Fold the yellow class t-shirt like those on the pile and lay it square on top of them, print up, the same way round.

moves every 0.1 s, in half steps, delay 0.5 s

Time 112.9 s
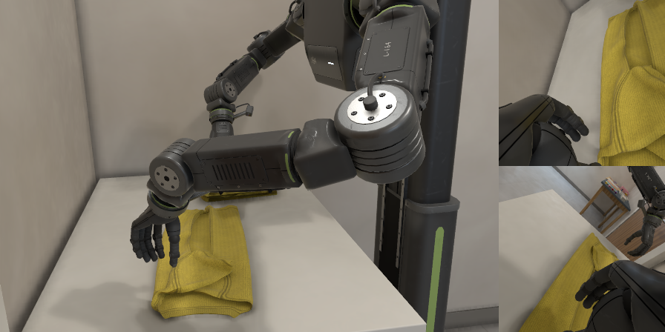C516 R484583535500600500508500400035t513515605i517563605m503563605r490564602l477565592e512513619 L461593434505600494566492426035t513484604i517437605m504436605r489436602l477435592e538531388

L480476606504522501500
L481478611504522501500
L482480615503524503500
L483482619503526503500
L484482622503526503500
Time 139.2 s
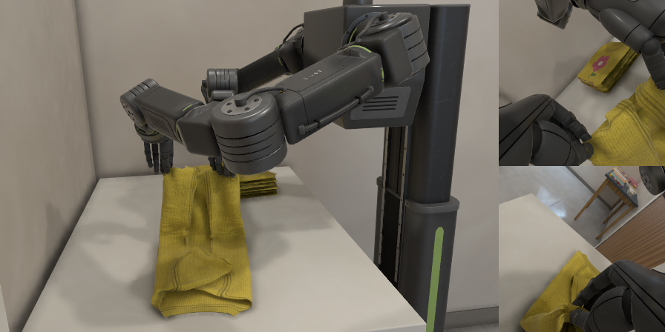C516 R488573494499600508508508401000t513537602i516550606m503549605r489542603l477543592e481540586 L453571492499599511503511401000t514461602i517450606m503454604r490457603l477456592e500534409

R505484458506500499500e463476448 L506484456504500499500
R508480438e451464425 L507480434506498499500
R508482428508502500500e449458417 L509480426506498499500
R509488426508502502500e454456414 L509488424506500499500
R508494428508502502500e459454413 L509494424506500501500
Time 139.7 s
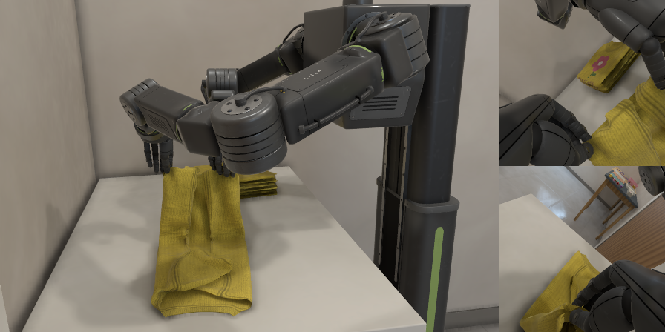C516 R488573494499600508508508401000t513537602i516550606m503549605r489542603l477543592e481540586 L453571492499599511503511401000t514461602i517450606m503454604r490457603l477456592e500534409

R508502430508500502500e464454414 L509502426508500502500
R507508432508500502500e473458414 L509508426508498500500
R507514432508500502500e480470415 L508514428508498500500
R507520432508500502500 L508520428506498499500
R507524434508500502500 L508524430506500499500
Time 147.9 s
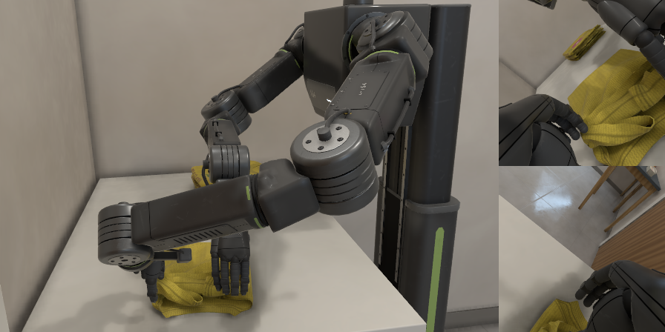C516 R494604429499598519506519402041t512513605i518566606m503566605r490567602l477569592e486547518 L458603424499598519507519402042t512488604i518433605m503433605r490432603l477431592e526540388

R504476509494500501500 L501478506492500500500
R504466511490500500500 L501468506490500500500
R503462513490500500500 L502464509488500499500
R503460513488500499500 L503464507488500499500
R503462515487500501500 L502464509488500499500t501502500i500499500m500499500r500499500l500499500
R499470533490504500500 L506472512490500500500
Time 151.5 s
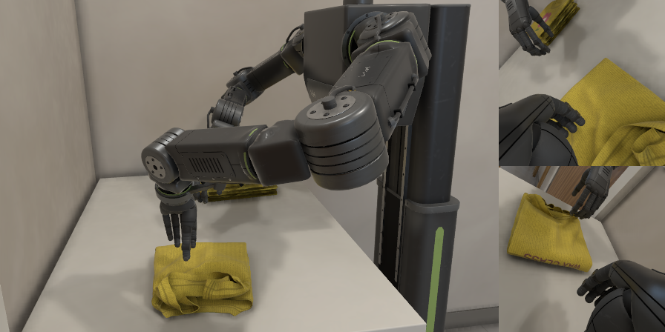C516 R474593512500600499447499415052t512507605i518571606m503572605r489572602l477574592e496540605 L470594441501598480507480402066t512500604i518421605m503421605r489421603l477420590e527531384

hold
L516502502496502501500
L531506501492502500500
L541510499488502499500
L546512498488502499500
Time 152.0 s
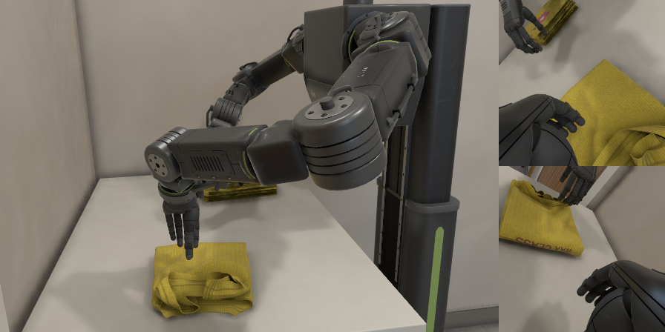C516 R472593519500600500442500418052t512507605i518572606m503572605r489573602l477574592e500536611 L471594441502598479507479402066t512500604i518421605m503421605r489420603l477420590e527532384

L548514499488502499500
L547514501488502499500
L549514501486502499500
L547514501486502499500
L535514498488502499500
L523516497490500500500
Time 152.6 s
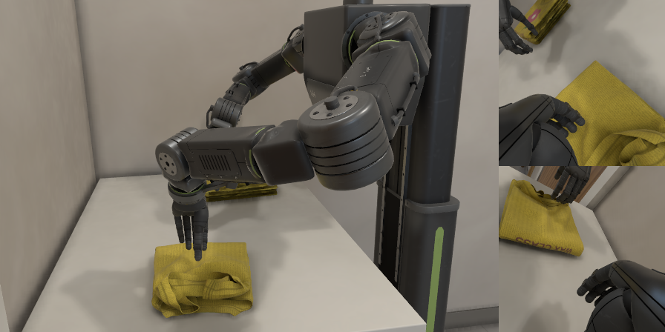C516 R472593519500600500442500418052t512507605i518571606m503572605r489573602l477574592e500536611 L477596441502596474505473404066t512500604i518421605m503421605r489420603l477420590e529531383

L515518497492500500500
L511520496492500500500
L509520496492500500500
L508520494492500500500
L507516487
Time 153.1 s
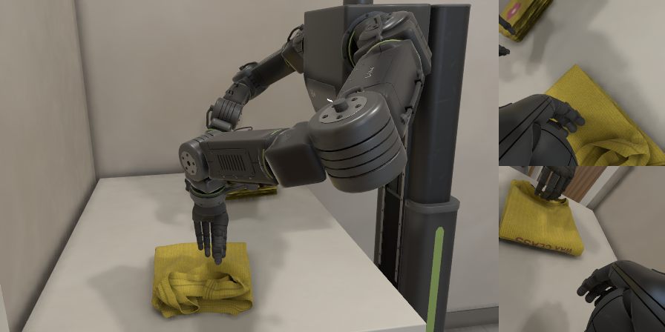C516 R472593519500600500442500418052t512507605i518571606m503572605r489573602l477574592e500536611 L485598441502594466504466406066t512500604i518421605m503421605r489420603l477420590e532532382

L506510481
L508506475498500500500
L508504473
L506502473
L507502471
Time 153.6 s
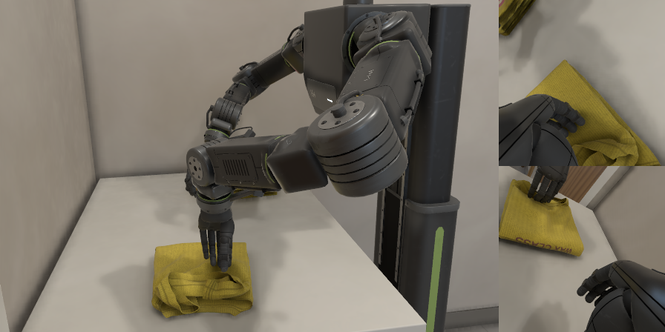C516 R472593519500600500442500418052t512507605i518571606m503572605r489573602l477574592e500536611 L487602440502592461504461408066t512500604i518421605m503421605r489420603l477420590e532533382

L505502470502502500500
L503502468504502501500
L502502466506504501500e517482488
L502502466508504502500
L500502463508504500500
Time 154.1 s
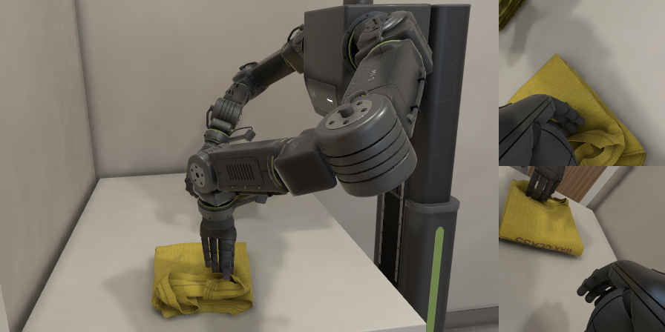C516 R472593519500600500442500418052t512507605i518571606m503572605r489573602l477574592e500536611 L488604435502591459504459409066t512500604i518421605m503421605r489420603l477420590e534532381

L500502465508504500500
hold
L501500486504502501500
hold
hold
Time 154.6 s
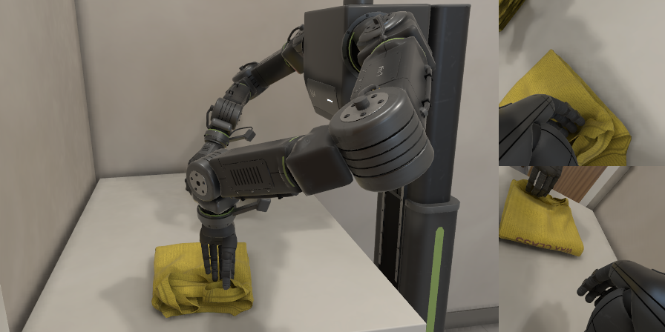C516 R472593519500600500442500418052t512507605i518572606m503572605r489573602l477574592e500536611 L488604429501593462502462407066t512500604i518421605m503421605r489420603l477420590e539529378

hold
hold
hold
L495500497
L487500493
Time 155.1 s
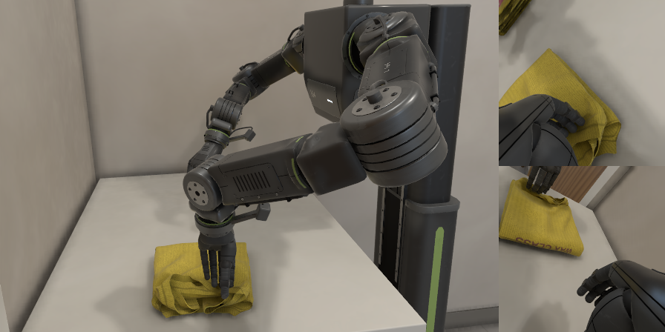C516 R472593519500600500442500418052t512507605i518571606m503572605r489573602l477574592e500536611 L488605425500594465501465406066t512500604i518421605m503421605r489420603l477420590e541528377

L482500490
L480500489
L480500489
L478500489
L478500489
L478498489500498498500
L478498489
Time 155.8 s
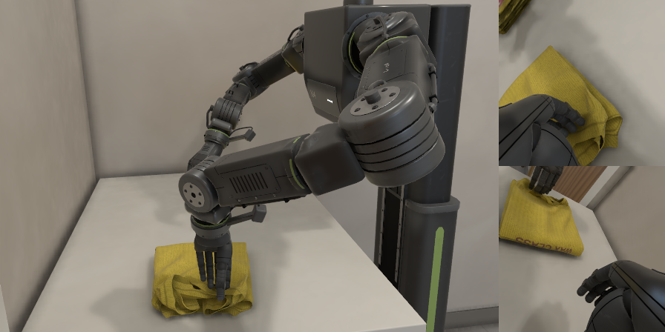C516 R472593519500600500442500418052t512507605i518572606m503572605r489573602l477574592e500536611 L485605423500594466501466406066t512500604i518421605m503421605r489420603l477420590e539528378

L478498487500498500500
L478498487500498500500
L478498487500496502500
L478498487
L476498486500496502500
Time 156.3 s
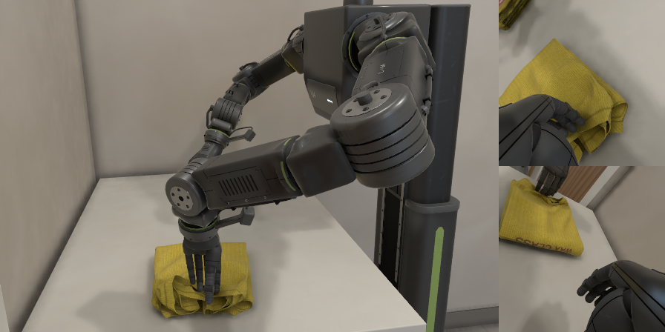C516 R472593519500600500442500418052t512507605i518571606m503572605r489573602l477574592e500536611 L481605421501594466501466406066t512500604i518421605m503421605r489420603l477420590e537529379

L476498486
L478498487500496500500
L485498493
hold
hold
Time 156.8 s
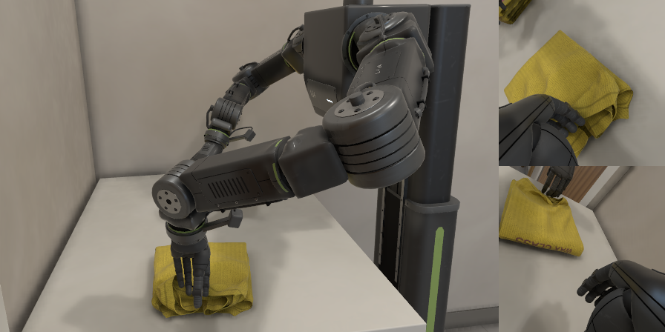C516 R472593519500600500442500418052t512507605i518572606m503572605r489573602l477574592e500536611 L477605419501594466503466406066t512500604i518421605m503421605r489420603l477420590e535529379

hold
hold
hold
hold
L502500498
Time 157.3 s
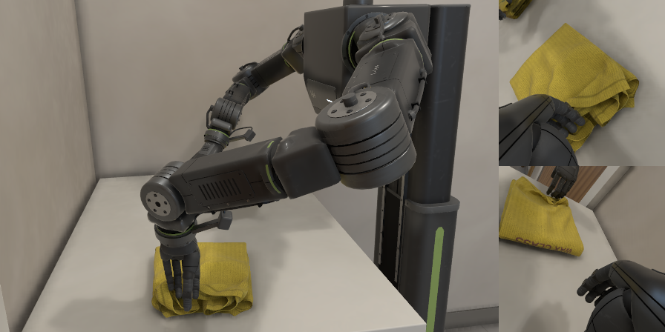C516 R472593519500600500442500418052t512507605i518572606m503572605r489573602l477574592e500536611 L473605417502594466505466406066t512500604i518421605m503421605r489420603l477420590e534530380

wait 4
L502480502
L501464506
L500448508
L499444512
L498452526498500500500
L496464542496498499500
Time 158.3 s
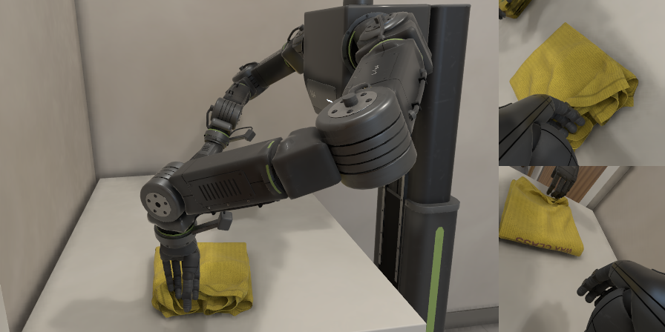C516 R472593519500600500442500418052t512507605i518571606m503572605r489573602l477574592e500536611 L473604417502594466505466406066t512500604i518421605m503421605r489420603l477420590e534530380

L494474554494496499500
L492478560494494501500
L493490556494494501500
L494502552496494501500
L495510548496494499500
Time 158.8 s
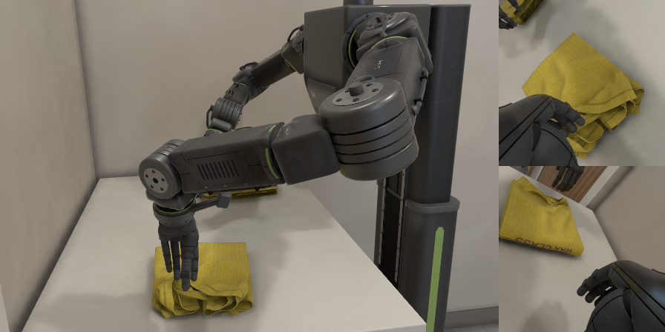C516 R472593519500600500442500418052t512507605i518571606m503572605r489573602l477574592e500536611 L473596419502594465505465406066t512500604i518421605m503421605r489420603l477420590e534527379

L496514546496496499500
L496516546496496499500e466510521
L496516542496496499500
L497512532
L500506518
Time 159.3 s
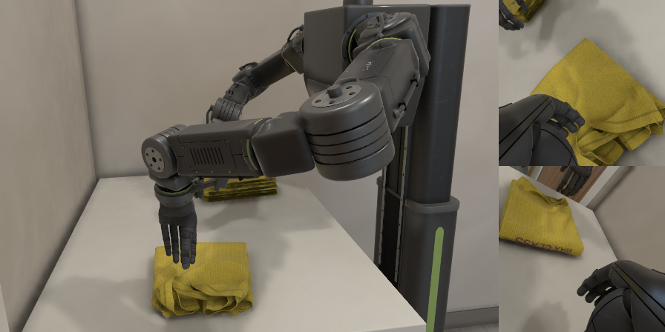C516 R472593519500600500442500418052t512507605i518571606m503572605r489573602l477574592e500536611 L471594429503592462508462408066t512500604i518421605m503421605r489420603l477420590e528528382

hold
hold
hold
L500508498
L498516498500500502500
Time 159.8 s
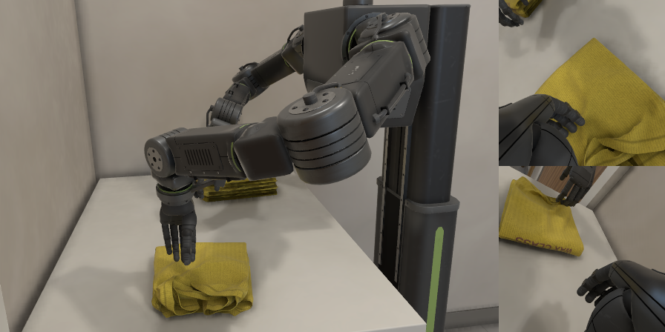C516 R472593519500600500442500418052t512507605i518571606m503572605r489573602l477574592e500536611 L470597437505591460510459409066t512500604i518421605m503421605r489420603l477420590e523530386

L497522497
L495524497
L495524497
L497524497
L498520491
L502514484
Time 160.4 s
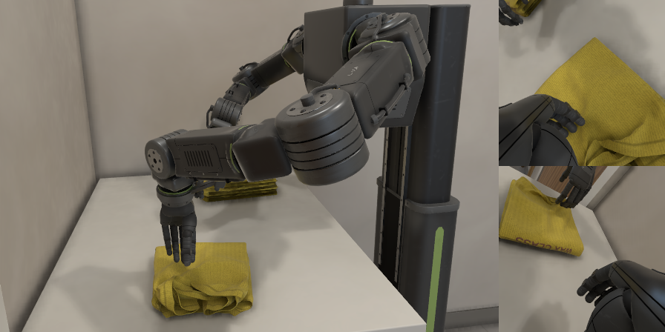C516 R472593519500600500442500418052t512507605i518571606m503572605r489573602l477574592e500536611 L470598437505591460510459409066t512500604i518421605m503421605r489420603l477420590e522531386

L503510478
L505508477
L505506477
L505506477
L506504475
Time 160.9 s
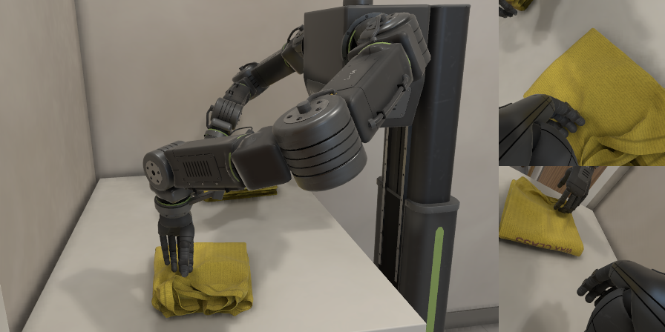C516 R472593519500600500442500418052t512507605i518571606m503572605r489573602l477574592e500536611 L469603437505591460511459409066t512500604i518421605m503421605r489420603l477420590e522533387

L506502473
L506500473
L507500471
L507500471
L507500471
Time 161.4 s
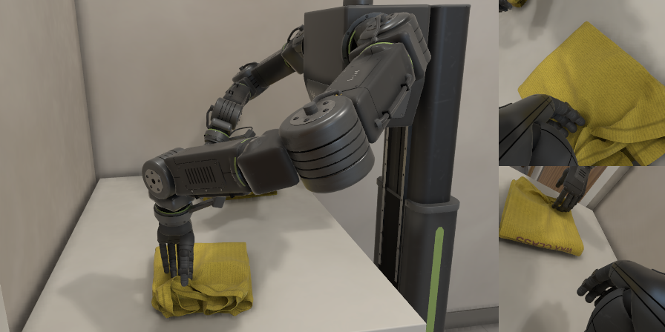C516 R472593519500600500442500418052t512507605i518571606m503572605r489573602l477574592e500536611 L469605432505591460511459409066t512500604i518421605m503421605r489420603l477420590e524533386

L506500473
L506500473
hold
hold
hold
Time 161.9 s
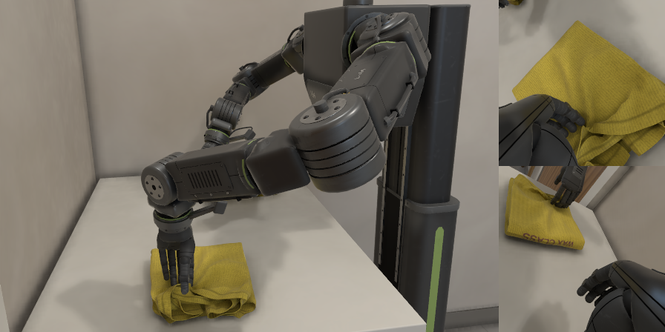C516 R472593519500600500442500418052t512507605i518572606m503572605r489573602l477574592e500536611 L470605427504591460511459409067t512500604i518421605m503421605r489420603l477420590e527532384

hold
hold
hold
L503492495
L505488489
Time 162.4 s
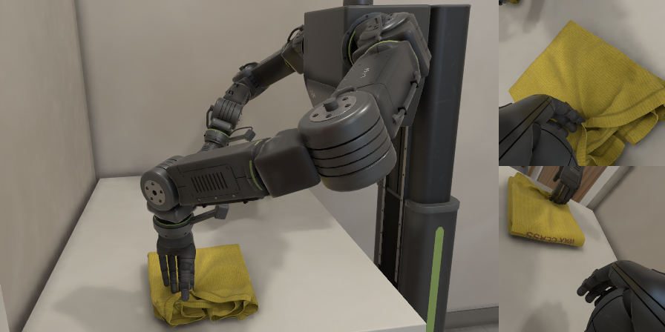C516 R472593519500600500442500418052t512507605i518571606m503572605r489573602l477574592e500536611 L471605422504591460511459409067t512500604i518421605m503421605r489420603l477420590e529531383

L506488481
L508492475502500500500
L508496473
L508498473504500501500
L508500473
L508500473504500501500
L508500473
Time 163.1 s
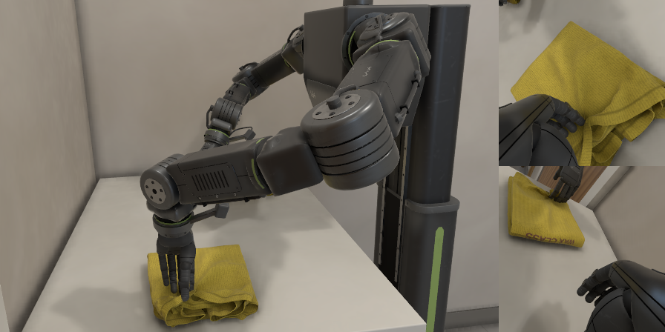C516 R472593519500600500442500418052t512507605i518572606m503572605r489573602l477574592e500536611 L471604421504591459511459409066t512500604i518421605m503421605r489420603l477420590e530531382

L508500473504500501500
L508502473
L508502473504498499500
L509504471
L509502471504500501500
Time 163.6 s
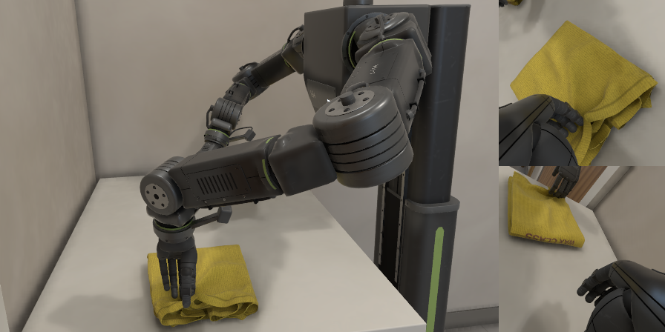C516 R472593519500600500442500418052t512507605i518571606m503572605r489573602l477574592e500536611 L473604415504592462511461408066t512500604i518421605m503421605r489420603l477420590e534529380

L509504471504500501500
L508502473504500501500
L507502479
L505500487502500500500
hold
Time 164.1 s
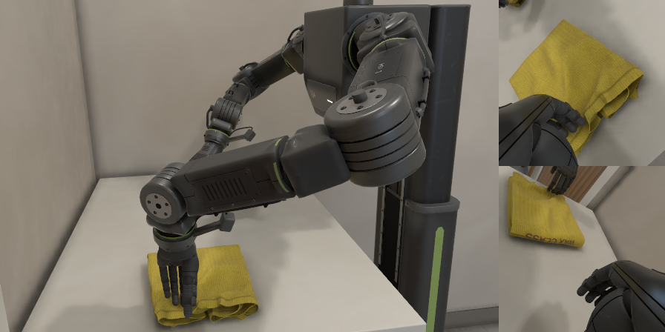C516 R472593519500600500442500418052t512507605i518571606m503572605r489573602l477574592e500536611 L474604410504593464511463408066t512500604i518421605m503421605r489420603l477420590e536529379

hold
hold
hold
R502498474500488500500t500497500i500502500m500502500r500502500l500501500 L504484499502498500500t500499500i499501500m500501500r500501500
R502498445500476500500t500496500i500504500m500503500r500503500l500503499e460514460 L507470495506496501500m500502500l500501500
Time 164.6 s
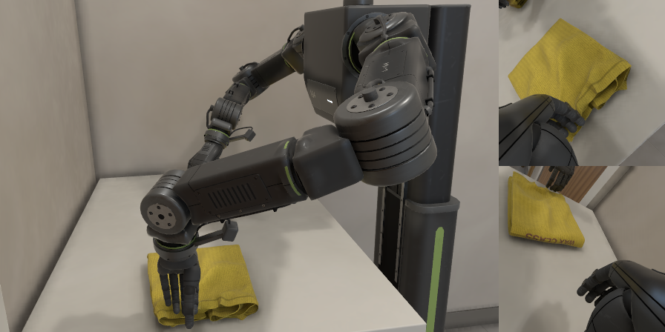C516 R472593519500600500442500418052t512507605i518571606m503572605r489573602l477574592e500536611 L475605406504594466511466407066t512500604i518421605m503421605r489420603l477420590e538528378

R504498421498464500500m500503500r500503500e444516442 L510458494508494502500t500495500i500502500r500502500
R504498411500460500500t500497500i500504500m500503500r500503500l500503499 L512452492510494502500t500498500m500502500r500501500l500501501
R505498409500458500500t500497500m500503500r500503500l500503499 L512450491510494500500t500496500i500502500r500502500
R505498409500458500500t500496500i500504500m500504500r500504500l500503499 L514450491512494501500t500501500
R505496409498458500500 L518454494512492501500t500501500
R505496409498458500500t500496500i500504500m500504500r500504500l500503499 L522458495514490503500t500501500m500501500l500501500
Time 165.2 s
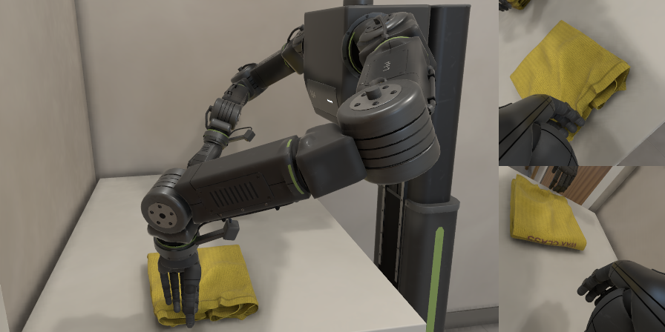C516 R472593514500600500448500415057t512505605i518574606m503574605r489575602l477576591e496538606 L476603405504594468512467406065t512499604i517422605m503422605r489421603l477421590e540527377

R505496407498458500500 L525464498516488504500
R505496407498456500500t500496500i500503500m500504500r500504500l500503499 L526466496516488504500t500499500r500501500
R503498408500456500500 L528466496516486504500i500501500
R503498408500458502500t501497500i500503500m500503500r500503500l500503499 L528466496516486504500i500499500l500500501
R504504411500460502500 L527466498515486506500i500501500m500501500
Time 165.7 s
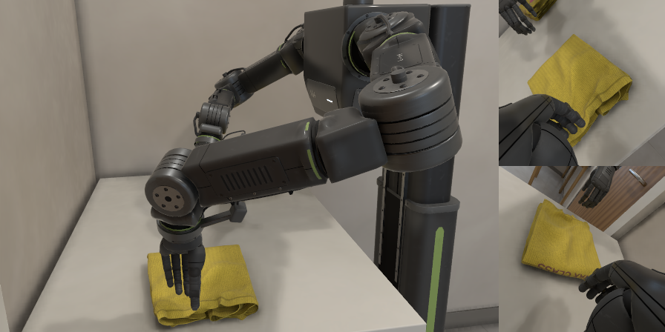C516 R473593497500600500473500404066t512500605i518579606m503579605r489579602l477580590e484541591 L478594404504597475517474405061t512497605i517424605m503424605r489423603l477422590e546522375

R504510411498460502500t500498500i500503500m500503500r500503500l500503499 L527466498515488506500i500499500m500500501r500501500l500501501
R506516411498460500500 L527466498515488506500t500495500i500503500m500501500
R504518411498462500500t500497499i500502499m500503500r500503500l500503498 L527466498516488504500t500499500i500502500m500501500
R506518411498462500500 L527466498518488504500t500496500
R506520413498462502500t500497499i500504499m500503500r500503500l500502499 L527466498516486504500t500501500m500501500r500501500
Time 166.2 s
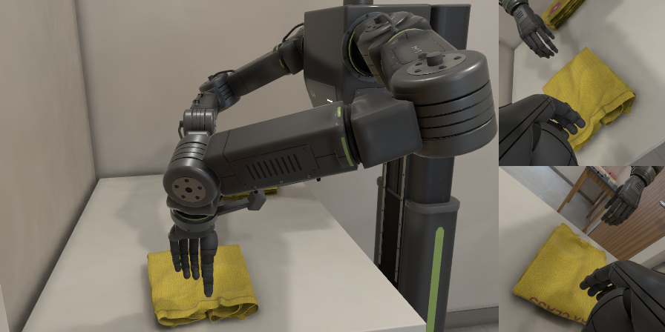C516 R473593480501600500499500400076t512495605i518583606m503583605r489584602l477583588e477541577 L482588403504599484525484405060t512497605i517424605m503424605r489424603l477422590e553519373

R506520413500462502500l500501500 L525472498514488503500
R507520417500462502500e511502390 L522478501511488505500l500501500
R505522435500470502500t500499500l500501500 L520484503509490504500
R504524458498478502500 L518486504507490504500t500499500r500501500
R501526476498486502500 L518486504507490504500t500499500i500501500m500501500
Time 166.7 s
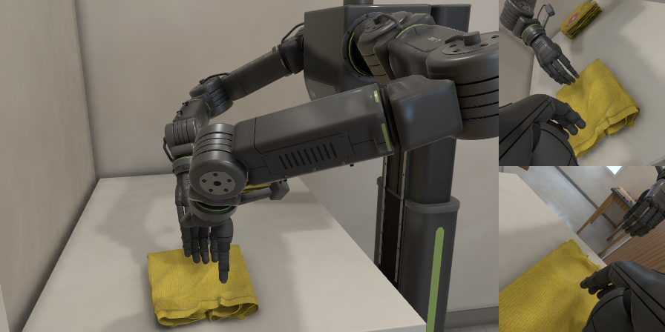C516 R473596463501600500525500403080t513492604i518584606m503587605r489588602l477586586e473542557 L487582403501600495533495406056t513494605i517426605m503425605r489425603l476423591e561514372

R501528486498490500500 L517486506508490502500t501500500i500499500m500501500
R503528488500492500500 L518486504508490502500t501500500i500501500
R502528490500492500500 L518486504508492502500t500500499
R502522492 L514490503505494503500t499500500
hold
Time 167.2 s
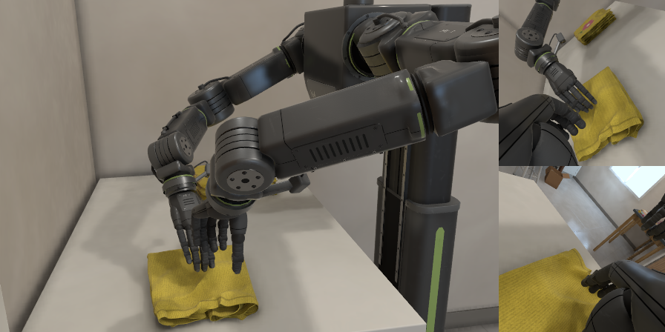C516 R474601448500600500547500412080t512489603i518588605m503589605r489590602l477587586e475543539 L491578402498600502540503409056t512495605i517426605m503426605r489426603l477425591e568510372

hold
R502500502
L502498502
hold
hold
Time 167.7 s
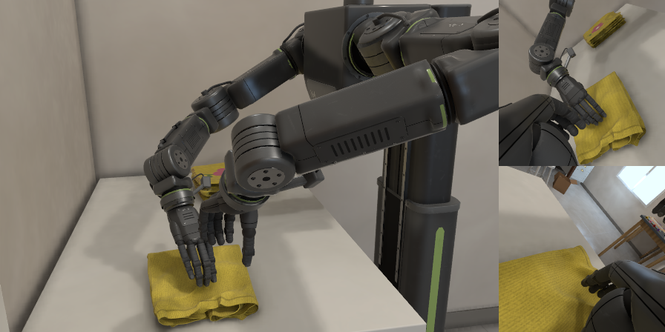C516 R474606445501600500552500415080t512490603i518588605m503589605r489590602l477587586e478546533 L494575403497600507546508411055t513494604i517427605m503427605r489426603l476425591e572507373

R502502502
R502508502
R502512502
R502514502
R502514502
R502514502
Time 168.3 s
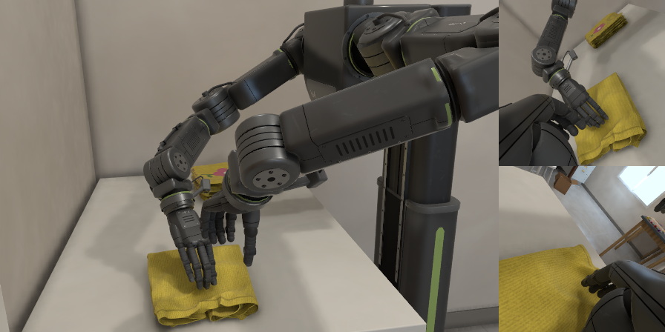C516 R474607445501600500552500415080t512490603i518588605m503589605r489590602l477587586e478546533 L494575403496600508546509412055t512494605i517427605m503427605r489426603l476425591e573507373

R502512502
R502510502
hold
hold
hold
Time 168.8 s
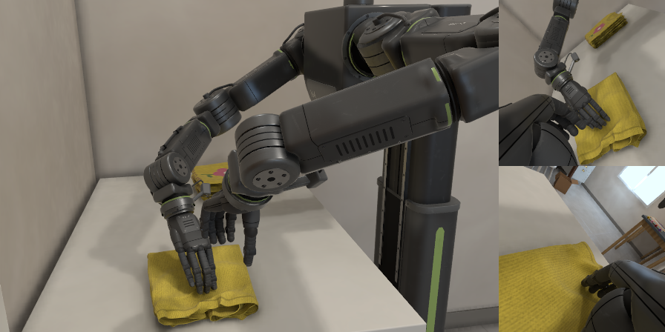C516 R474610445501600500552500415080t512490603i518588605m503589605r489590602l477587586e479547532 L494575403496600508546509412055t512494605i517427605m503427605r489426603l476425591e573507373

hold
R500500508500510500500
R496500516500522500500
R495500523500530500500m501501500
R492500527500536500500
R491498529500536500500t501500500
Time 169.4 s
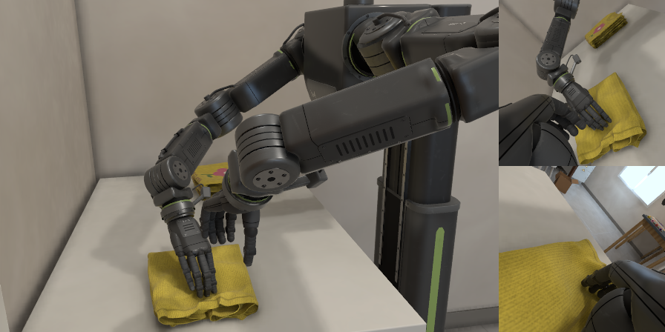C516 R474611445501600500552500415080t512489603i518588605m503589605r489590602l477587586e480548532 L494575403496600508546509412055t512494605i517427605m503427605r489426603l476425591e573507373

R492498527500536500500e488494544
R492498527498536500500e489494540
R492500527498536500500i499502500
R494500527500536500500t500499500m499499500
R494500527500534500500
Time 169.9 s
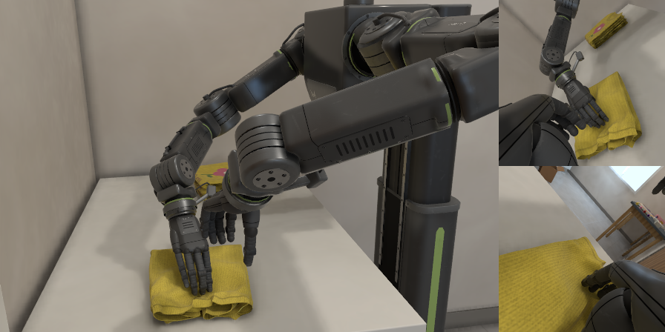C516 R473612448501600500539500408080t512490603i518588605m504590605r489590602l477587586e478549537 L494575403496600508546509412055t512494605i517427605m503427605r489426603l476425591e573507373

R496498519500526500500
hold
Ri500499501
hold
R502500502
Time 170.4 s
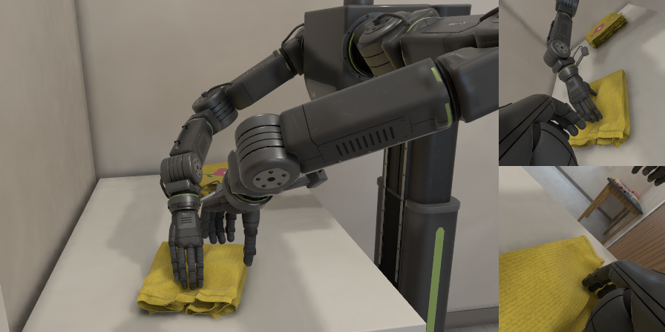C516 R471612453500600500515500401080t513490603i517589604m504590605r489590602l477587586e477548545 L494575403496600508546509412055t512494605i517427605m503427605r489426603l476425591e573507373

hold
hold
hold
hold
R501500504
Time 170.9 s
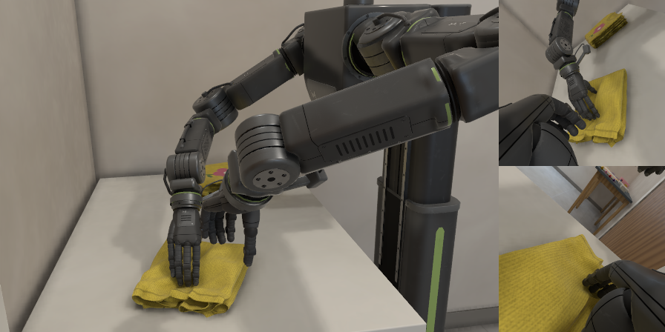C516 R470611454501600500506500400080t513489603i517589604m503590605r489590602l477587586e476548549 L494575403496600508546509412055t512494605i517427605m503427605r489426603l476425591e573507373

hold
hold
Ri501500500
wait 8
R500500510500512500500
R496500518500522500500i499499500m501500500
R492500525500532500500
R492498527500534502500
R492498527500536502500
R492498527500536500500
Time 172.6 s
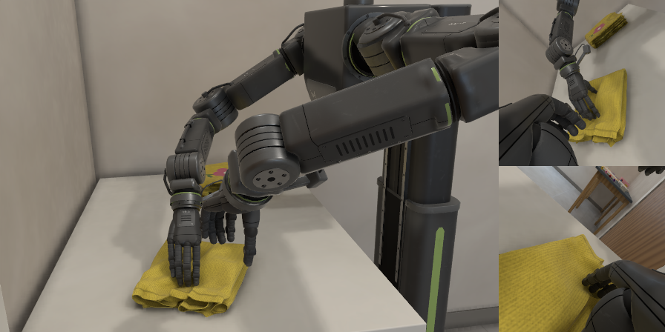C516 R470612455501600500506500400080t513489603i518589604m503590605r489590602l477587586e476548549 L494575403496600508546509412055t512494605i517427605m503427605r489426603l476425591e573507373

R492500527500538500500m499500500
R491500529500538500500i500501500
R491500529500538500500t501500500
R491498529500536500500t501501500
R492500527500536500500
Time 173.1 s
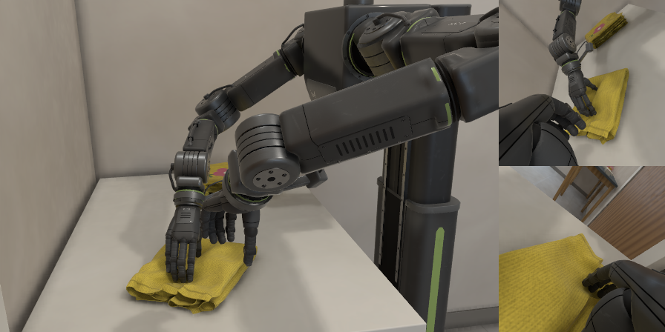C516 R469612458500600500488500401080t513489603i517589604m504590605r489590602l477587586e478550554 L494575403496600508546509412055t512494605i517427605m503427605r489426603l476425591e573507373

R492500527500536502500i501499500
R492500527500536502500
R491500529500538502500t499500500
R491500529500538500500e515516514
R491500529500538500500t499501500
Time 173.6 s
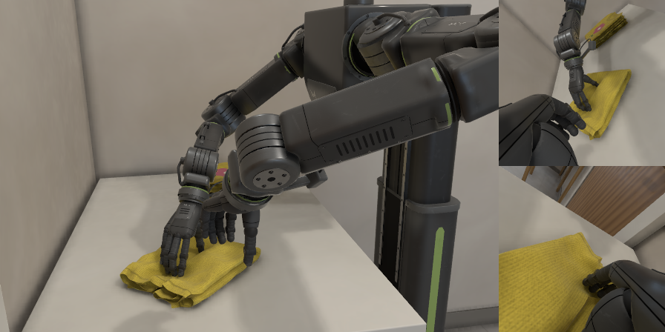C516 R467612464501600500462500407080t513490603i517590604m503590605r489590602l477587586e482556560 L494575403496600508546509412055t512494605i517427605m503427605r489426603l476425591e573507373

R492498527500536500500t500501500
R492500527500536500500t500501500
R492500527500536500500i499500500
R491498529500536500500t500501500
R491500529500536500500
